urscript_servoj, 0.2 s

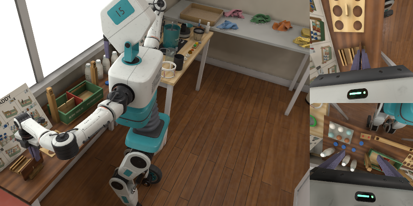R joints -3 127 29 123 -47 88 -137, 310 -291 322, 0 0 -100, 0 100 0, 128. L joints 93 78 -103 103 -91 79 -70, 408 434 73, 0 -1 -100, -100 8 0, 5. Torso joints 363. Base. Camera -339 1110 1184, 18 -75 -64, -96 -29 6
servoj([-0.0589, 2.2102, 0.5094, 2.1436, -0.8197, 1.5312, -2.3939]) # right
rq_move(0) # right
servoj([1.6172, 1.3691, -1.8008, 1.7966, -1.5959, 1.3829, -1.2244]) # left
rq_move(245) # left
set_torso([0.363])
set_base([0.000, 0.000, 0.0000])

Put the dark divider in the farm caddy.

servoj([-0.0577, 2.2092, 0.5088, 2.1444, -0.8201, 1.5318, -2.3938]) # right
servoj([1.6310, 1.3737, -1.7873, 1.8028, -1.5889, 1.4092, -1.2235]) # left
rq_move(255) # left
set_base([0.000, 0.000, -0.0002])
